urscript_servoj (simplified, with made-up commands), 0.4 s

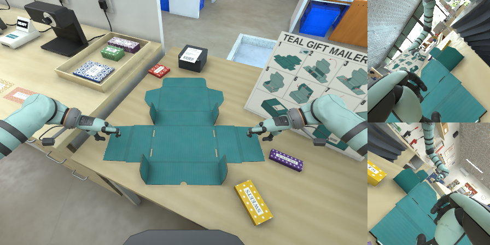R joints 33 62 -31 90 145 -80 -58, 451 -242 52, -1 35 -94, 0 94 35, 29, tips 13 11 91, 13 68 91, 5 36 62. L joints 33 62 -31 90 145 -81 -58, 451 242 53, -1 -35 -94, 0 94 -35, 28, tips 13 -11 90, 13 -67 92, 6 -36 62. Torso joints 229. Base. Head 0 45. Camera 147 0 545, 60 0 -80, 0 -100 0
right: servoj([0.5818, 1.0831, -0.5420, 1.5713, 2.5343, -1.4003, -1.0065])
right: rq_move(164)
right: set_thumb([0.013, 0.011, 0.091])
right: set_index([0.013, 0.068, 0.091])
right: set_middle([0.005, 0.036, 0.062])
left: servoj([0.5843, 1.0815, -0.5424, 1.5696, 2.5360, -1.4050, -1.0056])
left: rq_move(165)
left: set_thumb([0.013, -0.011, 0.090])
left: set_index([0.013, -0.067, 0.092])
left: set_middle([0.006, -0.036, 0.062])
set_torso([0.229])
set_base([0.000, 0.000, 0.0000])
set_head([0.0005, 0.7803])

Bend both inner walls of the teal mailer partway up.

right: servoj([0.6058, 1.0244, -0.5600, 1.4106, 2.5322, -1.4725, -1.0828])
right: set_index([0.014, 0.068, 0.091])
right: set_middle([0.005, 0.037, 0.062])
left: servoj([0.6073, 1.0234, -0.5595, 1.4060, 2.5390, -1.4799, -1.0812])
left: rq_move(166)
left: set_index([0.014, -0.067, 0.092])
